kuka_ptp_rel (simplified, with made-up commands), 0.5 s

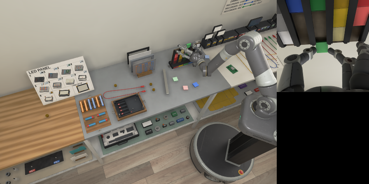R joints 36 47 9 119 45 -96 -65, 653 -400 216, 71 -71 4, 70 70 12, 36, tips 0 -33 176, 30 110 168, 0 26 178, -30 110 169. Torso joints 794. Base. Camera 571 852 1334, 22 -50 -84, -92 -40 0

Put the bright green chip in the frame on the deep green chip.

PTP_REL {A1 0.39, A2 -1.00, A3 -0.38, A4 1.89, A5 -1.91, A6 -0.39, A7 0.86}
GRIP(46.3)
SET_thumb({thumb_x 0.0, thumb_y -9.2, thumb_z 0.3})
SET_middle({middle_x 0.0, middle_y 9.5, middle_z 1.3})
SET_ring({ring_x 0.0, ring_y -1.0, ring_z 1.0})
